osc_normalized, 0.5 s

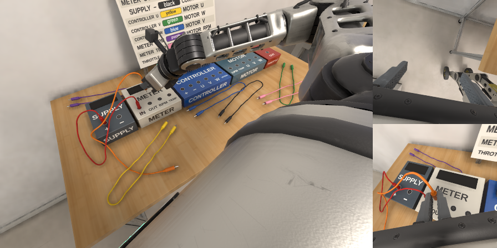R 471 -220 154, 68 27 -68, 37 -93 0, 11. L 294 429 216, 20 -3 -98, -15 -99 0, 110. Base. Head -43 54. Camera 94 -49 479, 43 -39 -81, -68 -73 0

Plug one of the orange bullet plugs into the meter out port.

[0.011, -0.001, -0.292, 0.025, -0.062, -0.028, 1.00, 0.000, 0.000, 0.000, 0.000, 0.000, 0.000, -1.00, 0.000, 0.000, 0.000, 0.000, 0.000]
